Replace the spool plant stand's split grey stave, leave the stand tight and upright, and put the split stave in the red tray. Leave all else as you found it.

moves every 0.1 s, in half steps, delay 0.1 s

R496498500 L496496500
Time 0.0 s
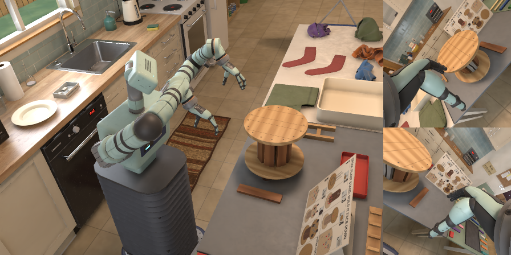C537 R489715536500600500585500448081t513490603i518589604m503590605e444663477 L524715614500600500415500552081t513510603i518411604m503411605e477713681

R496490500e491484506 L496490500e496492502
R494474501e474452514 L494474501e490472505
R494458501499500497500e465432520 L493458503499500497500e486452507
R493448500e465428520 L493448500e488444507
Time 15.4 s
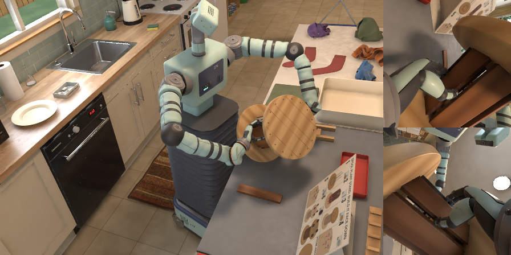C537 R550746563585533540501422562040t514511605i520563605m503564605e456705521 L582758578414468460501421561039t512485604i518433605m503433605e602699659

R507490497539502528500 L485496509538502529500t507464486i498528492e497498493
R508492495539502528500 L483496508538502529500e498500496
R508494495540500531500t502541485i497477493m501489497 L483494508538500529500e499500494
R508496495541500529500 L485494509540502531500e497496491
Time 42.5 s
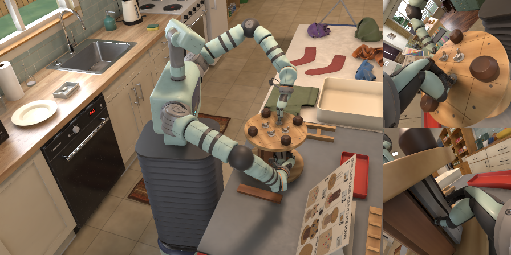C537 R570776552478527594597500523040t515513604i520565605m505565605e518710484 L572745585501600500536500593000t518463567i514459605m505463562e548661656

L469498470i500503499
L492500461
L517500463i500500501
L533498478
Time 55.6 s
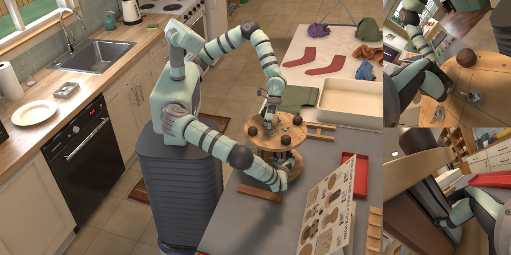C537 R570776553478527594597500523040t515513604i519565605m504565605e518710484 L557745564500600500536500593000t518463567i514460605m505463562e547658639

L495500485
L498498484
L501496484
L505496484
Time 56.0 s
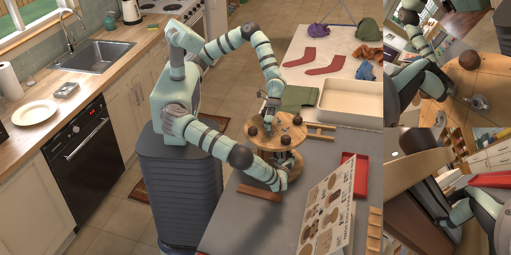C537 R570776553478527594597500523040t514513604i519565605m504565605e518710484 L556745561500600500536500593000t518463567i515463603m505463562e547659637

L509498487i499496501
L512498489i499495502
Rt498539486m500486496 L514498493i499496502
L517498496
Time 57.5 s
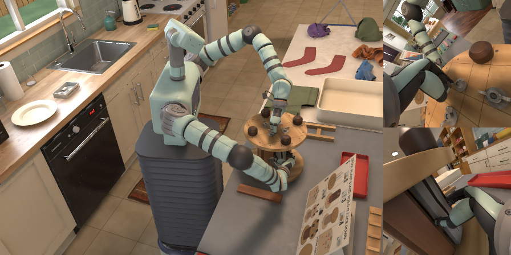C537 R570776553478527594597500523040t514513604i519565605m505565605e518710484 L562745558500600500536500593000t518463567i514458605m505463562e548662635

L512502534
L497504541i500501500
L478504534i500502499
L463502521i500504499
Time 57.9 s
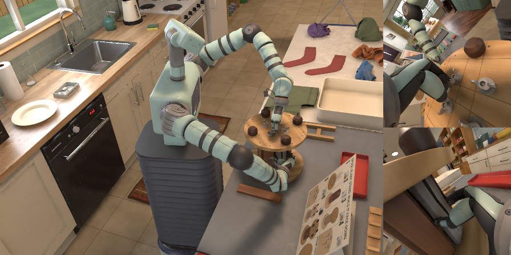C537 R570776553478527594597500523040t514513604i519565605m505565605e518710484 L563746564501600499536500593000t518463567i513453606m505463562e548660640

Rt503539486 L452500497i501504499
L460496477i501503499
L483498463
L507500459
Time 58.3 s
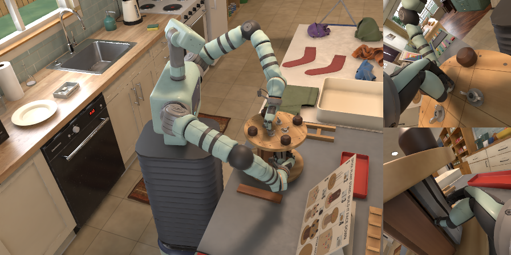C537 R570776553478527594597500523040t515513604i519564605m505565605e518710484 L556746562500600500536500593000t518463567i515463603m505463562e547659637

L527498472i499497501
L538498489i499496502
L537498512
L530498531i499498501
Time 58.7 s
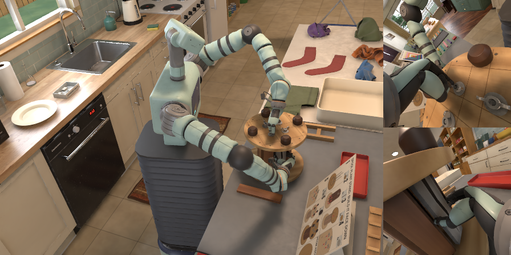C537 R570776553478527594597499523040t515512604i519564605m505565605e518710484 L562746557500600500536500593000t518463567i514459605m505463562e548662634

L509498541
L489498543i500501500
Rt500539486 L470498531
L459498512
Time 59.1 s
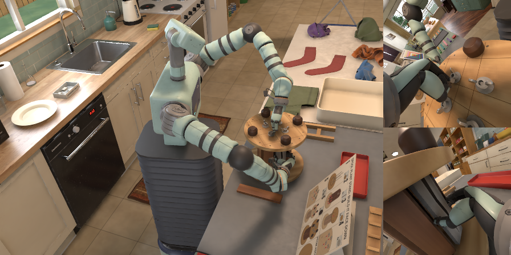C537 R571776553478527594597499523040t516512604i519564605m505565605e518710484 L563746564500600499536500593000t518463567i514455606m505463562e548661640

L458496487i500504499
L469498470
L492498461
L515498462
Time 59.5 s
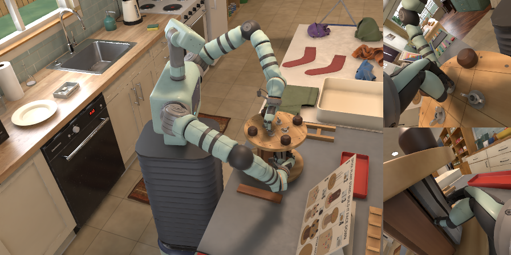C537 R570776553478527594597500523040t515512604i519564605m505565605e518710484 L556745561500600500536500593000t518463567i515464603m505463562e547659636

L531498477i499496501
L540498497
L537498519i499497501
L524498537i499498501
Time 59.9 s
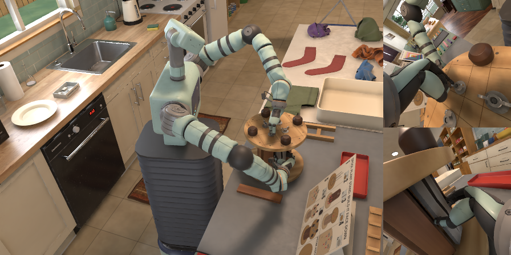C537 R570776553478527594597500523040t515512604i519564605m505565605e518710484 L563745558500600500536500593000t518463567i514459605m505463562e548662635

L501496543i500501500
L479498539
L464498522
L453498503
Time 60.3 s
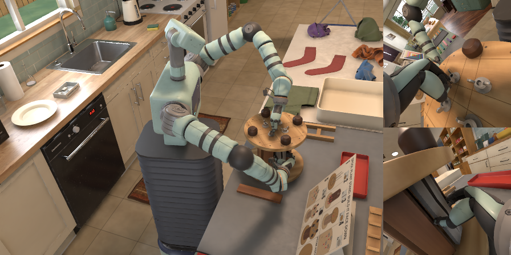C537 R571776553478527594597500523040t515512604i519564605m505565605e518710484 L562745565501600499536500593000t518463567i514456606m505463562e548659641

L463498481i500503499
L478498464
L502500461
L523500465i499497501
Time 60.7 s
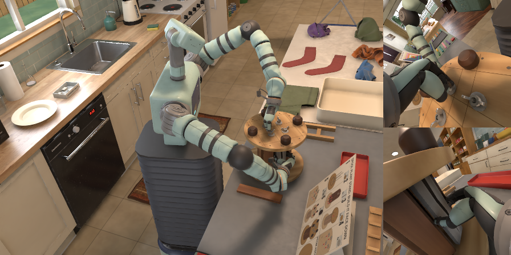C537 R570776553478527594597500523040t515512604i519564605m505565605e518710484 L556745560500600500536500593000t518463567i515463603m505463562e547659635

Rt499539486 L536498485i499496501
L541496507
L532498528i499497501
L516498541i499496501
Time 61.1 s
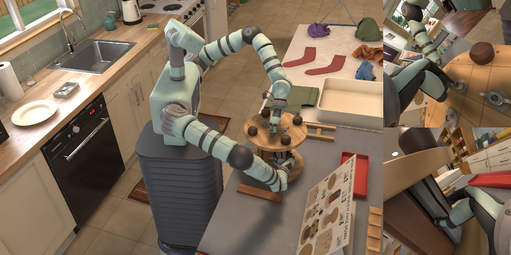C537 R570776553478527594597500523040t515512604i519564605m505565605e518710484 L563745558500600500536500593000t518463567i514458605m505463562e548662635

L493498541
L473498535i500501500
L460498514i500504499
Rt502540485m499487496 L449498493i501504499
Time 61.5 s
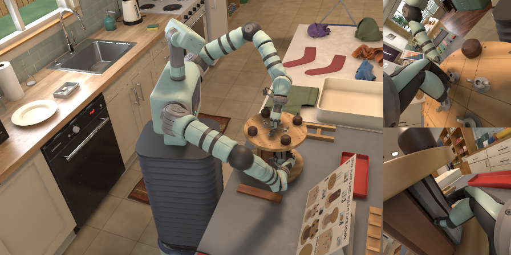C537 R571776553478527594597500523040t515512604i519564605m505565605e518710484 L562745566501600499535500594000t518463567i514455606m505463562e547659641

L462496473i500503499
L483498460i500503499
L511500462i500502499
L530500472i500499500
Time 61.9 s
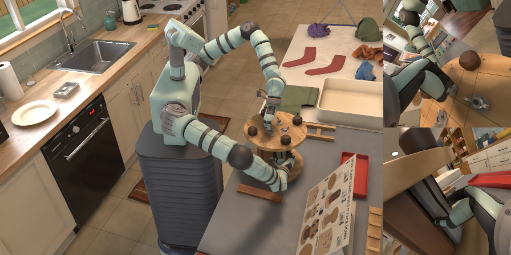C537 R570776553478527594597500523040t515513604i519564605m504565605e518710484 L556745561500600500536500593000t518463567i515462604m505463562e546658636

L538498493i500498501
L537496517
L522498533
L504498538
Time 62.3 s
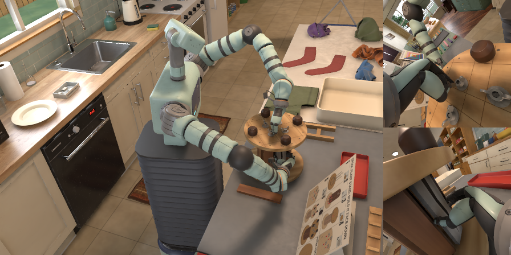C537 R570776553478527594597499523040t515512604i519564605m504565605e518710484 L564745559500600500536500593000t518463567i515460605m505463562e548662636

L495498526
hold
hold
hold
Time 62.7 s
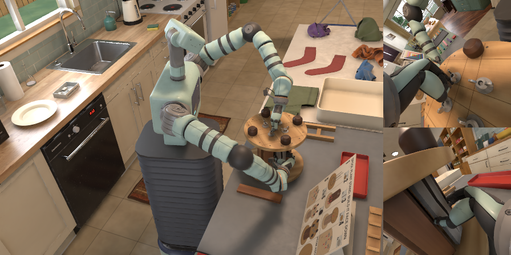C537 R570776553478527594597499523040t515512604i519564605m504565605e518710484 L564745563500600500536500593000t518463567i515460605m505463562e548661639

hold
hold
hold
Rt501539486 L504484498
L510470495
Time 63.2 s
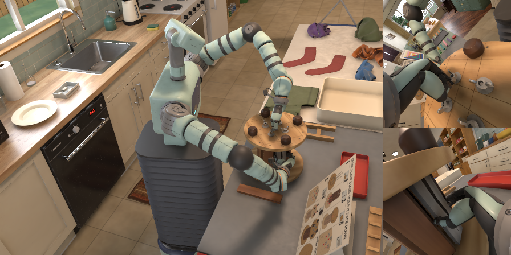C537 R570776553478527594597499523040t515512604i519564605m504565605e518710484 L564744563500600500536500593000t518463567i515460605m505463562e548660639

L534470506
L561478520
L568496527
L557512525
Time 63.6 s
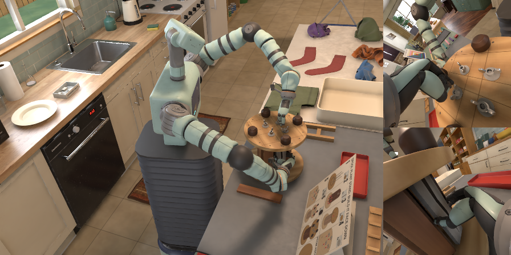C537 R570776553478527594597499523040t515512604i519564605m504565605e518710484 L573739565500600500536500593000t518463567i515460605m505463562e548661639

L533524515
L509530504
L500518500
L497506501i499497501
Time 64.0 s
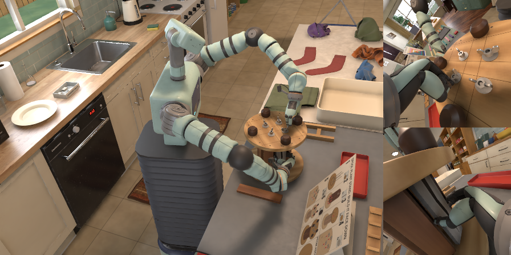C537 R570776553478527594597499523040t515512604i519564605m504565605e518710484 L580745568500600500536500593000t518463567i515462604m505463562e551667640

Li499497501
Li499496501
hold
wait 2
L493498507
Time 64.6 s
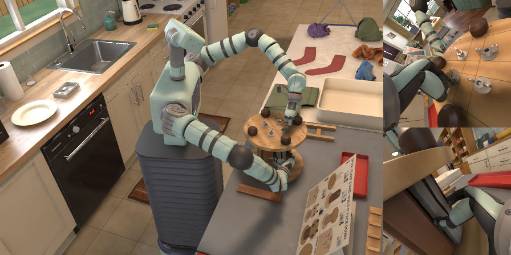C537 R570776553478527594597499523040t515512604i519564605m504565605e518710484 L579745568500600500536500593000t518463567i515462604m505463562e551668640

Rt500539486 L488498511
L486496510i500498501
L486496507i500499500
L483498504i500499501
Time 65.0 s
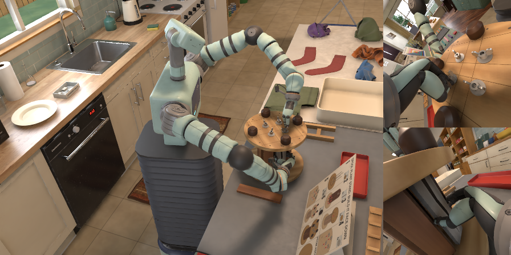C537 R570776553478527594597499523040t515512604i519564605m504565605e518710484 L577745569500600500536500593000t518463567i515461604m505463562e551666642

L484498499
L484498495
L487498491
L488498490
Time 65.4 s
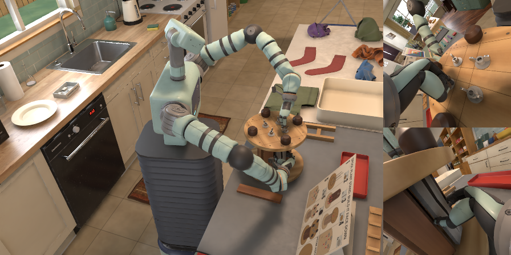C537 R570776553478527594597499523040t515512604i519564605m504565605e518710484 L573745568500600500536500593000t518463567i515461604m505463562e550664642

L492498487
L495498485
L498498484
Li499499501
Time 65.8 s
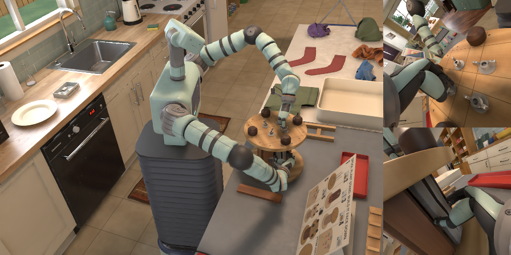C537 R570776553478527594597500523040t515512604i519564605m504565605e518710484 L572745565500600500536500593000t518463567i515464603m505463562e550665639

L500496496i499498501
Li499496501
Li499493503
Li498491503
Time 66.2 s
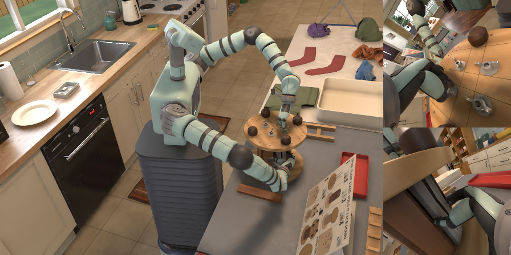C537 R570776553478527594597500523040t515512604i519564605m504565605e518710484 L572745565500600500536500593000t518463567i516466602m505463562e550665639

Li498490504
Li498490503
Li498490503
hold
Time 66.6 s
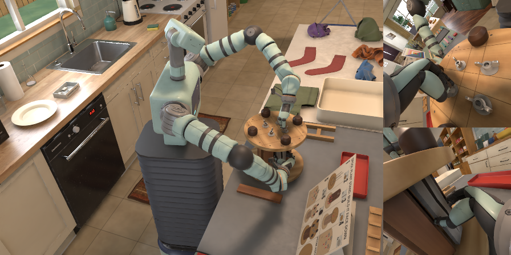C537 R570776553478527594597500523040t515512604i519564605m504565605e518710484 L572745565500600500536500593000t518463567i515463603m505463562e550665639

Li498489503
Li498489503
Li498490503
Li499497501
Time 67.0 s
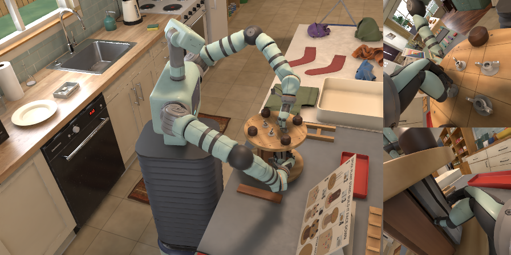C537 R570776553478527594597500523040t515512604i519564605m504565605e518710484 L572745564500600500536500593000t518463567i514454606m505463562e550665639

hold
Li500502499
L501498498
Rt499539486 L508498488i500502499
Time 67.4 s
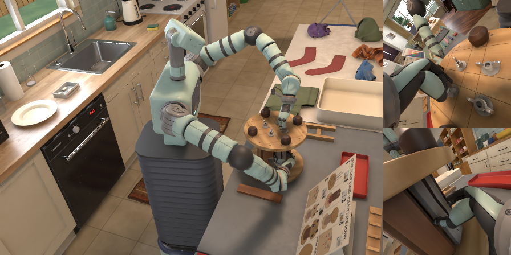C537 R570776553478527594597500523040t515512604i519564605m504565605e518710484 L572745564500600500536500593000t518463567i514455605m505463562e550665638

L517498480i500502499
L530502486i500502500
R497506501 L536504500i500501500
L532502521i500502499
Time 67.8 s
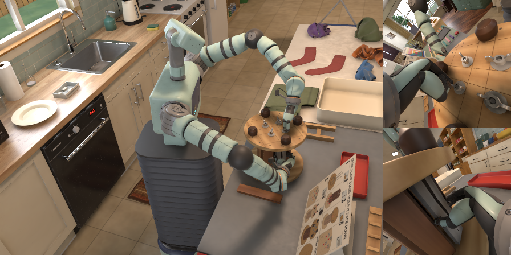C537 R570776553478527594597500523040t515512604i519564605m504565605e518710484 L578746561500600500536500593000t518463567i514457605m505463562e551669635

L519498536i501504498
L496498543i501505498
L478498538i501507498
L464498519i501508497
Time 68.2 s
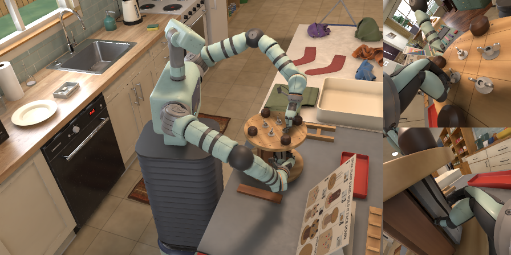C537 R570776553478527594597500523040t515512604i519564605m504565605e518710484 L579746569501600499536500593000t518463567i514457605m505463562e551667641

L458496499i501509497
L464498479i501504499
L480500465i500502499
L503498462
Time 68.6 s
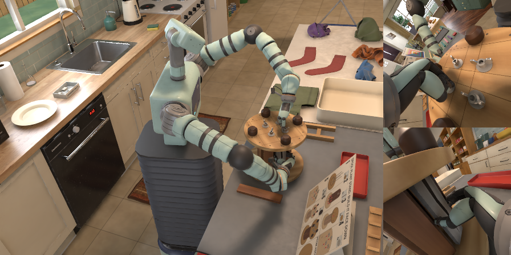C537 R570776553478527594597500523040t515512604i519564605m504565605e518710484 L572746565500600500536500593000t518463567i516468601m505463562e550665639

L523498468
L538498486
L542498508i499496502
L535498527
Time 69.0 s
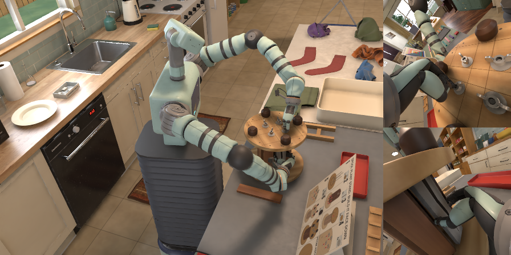C537 R570776553478527594597500523040t514513604i518565605m504565605e518710484 L577745562499600500536500593000t518463567i517472598m505463562e551669635

L524502537i499494504
L495502537i499494504
L470496531i499494503
Rt502539485 L457494511i499495502
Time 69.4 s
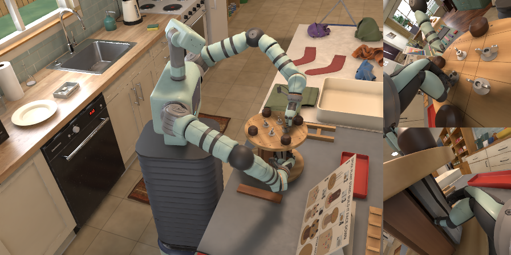C537 R571776553478527594597500523040t515513604i519565605m504565605e518710484 L578746569500600499536500593000t518463567i515463603m505463562e551666642

L460496488
L475498469i500499500
L493498460
L512498463i499497501
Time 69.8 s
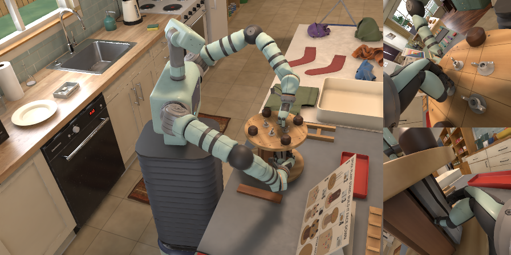C537 R570776553478527594597500523040t515513604i519565605m504565605e518710484 L572745564500600500536500593000t518463567i516465602m505463562e550665638

L529498474i499496502
L538498496i499496502
L539498518
L523498534i499497501
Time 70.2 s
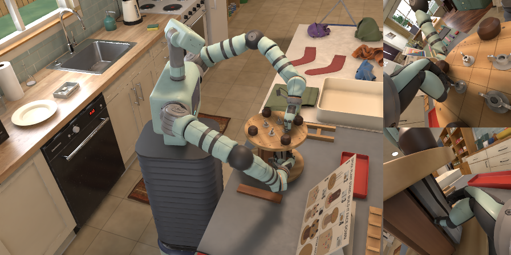C537 R570776553478527594597499523040t515513604i519565605m504565605e518710484 L579745562500600500536500593000t518463567i514459605m505463562e551669635

L503498543
L482498539
L465498528i500502499
L452498505
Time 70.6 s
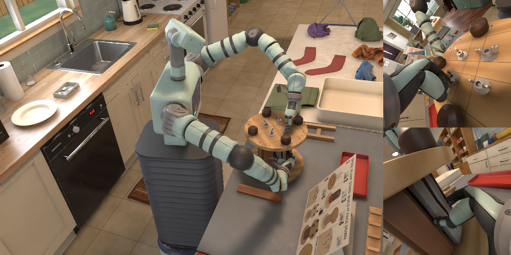C537 R571776553478527594597499523040t516513604i519565605m504565605e517710484 L578745569501600499536500593000t518463567i514457605m505463562e551666642

L455496485i500502499
L474498467
L498498458i500498501
L521498464i500498501
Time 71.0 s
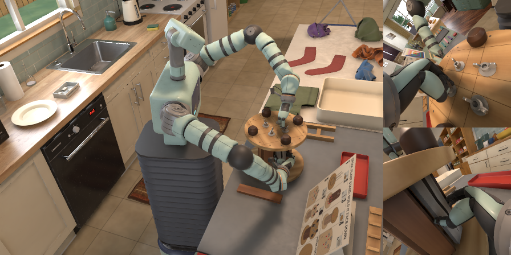C537 R570776553478527594597499523040t516513604i519565605m504565605e518710484 L572745564500600500536500593000t518463567i515463603m505463562e550665638

L535498480
L538498503i499496501
Rt500539486 L534498525i499496501
L517498540i499497501
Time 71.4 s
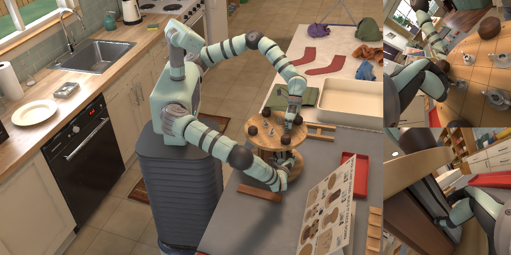C537 R570776553478527594597499523040t516513604i519565605m504565605e518710484 L580745563500600500536500593000t518463567i514460605m505463562e552669636

L495498544e498484529
L475498534
L460498517
L453498496i500501500
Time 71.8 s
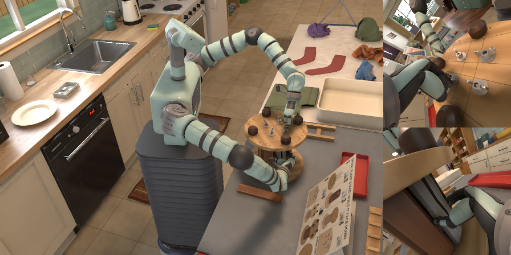C537 R571776553478527594597500523040t516513604i519565605m504565605e517710484 L577745569501600499536500593000t518463567i514458605m505463562e550665642

L463498476i500501500
L485500461
L506500458
L525498473i499497501
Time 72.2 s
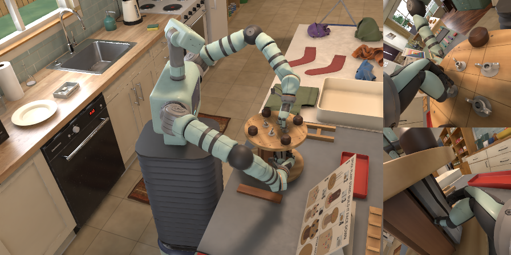C537 R570776553478527594597500523040t515513604i519565605m504565605e518710484 L572745564500600500536500593000t518463567i515462604m505463562e550664638

L533498490
L522498500i499496501
hold
hold
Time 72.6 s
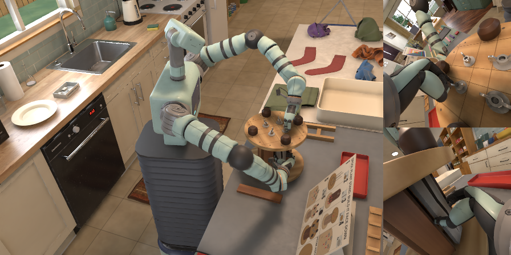C537 R570776553478527594597500523040t515513604i519565605m504565605e518710484 L577745561500600500536500593000t518463567i514459605m505463562e551668634

Li499498501
hold
hold
hold
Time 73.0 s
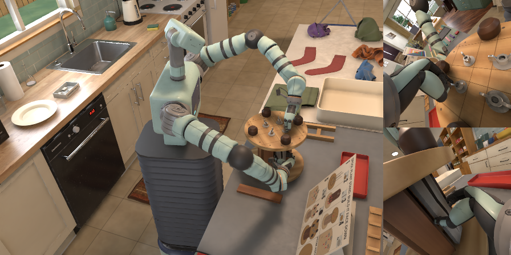C537 R570776553478527594597500523040t515513604i519565605m504565605e518710484 L578745561500600500536500593000t518463567i514457605m505463562e551667635

hold
hold
L498498499
hold
Li500503499
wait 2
L511494509
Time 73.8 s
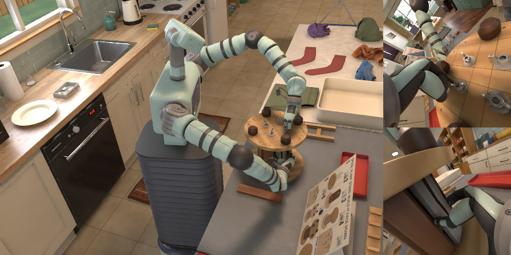C537 R570776553478527594597500523040t515513604i519565605m504565605e518710484 L577745561500600500536500593000t518463567i514459605m505463562e551668634

L521492519
L517498533
L502502544i500502499
L478502538i501505499
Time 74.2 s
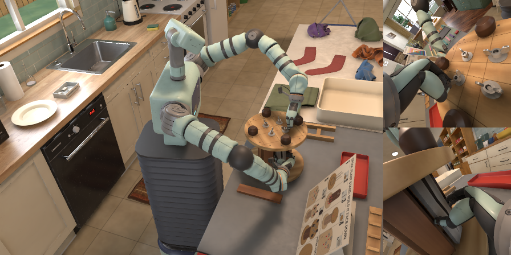C537 R570776553478527594597500523040t515513604i519565605m504565605e518710484 L580745567500600500536500593000t518463567i514458605m505463562e551667639

L458498518
L462496489i500499501
L475498469i500499500
L486500474
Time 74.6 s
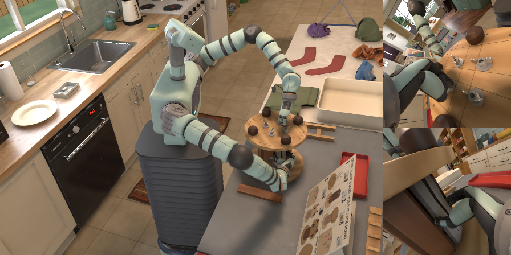C537 R570776553478527594597500523040t515513604i519565605m504565605e518710484 L573745566500600500536500593000t518463567i515460605m505463562e550664640

hold
Rt499539486m500486496
Li500499501
hold
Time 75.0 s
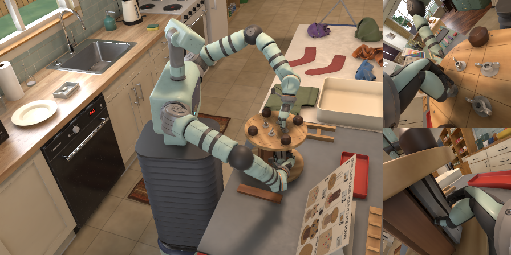C537 R570776553478527594597500523040t515513604i519565605m504565605e518710484 L572745565500600500536500593000t518463567i515462604m505463562e550664639

hold
Li499499500
hold
hold
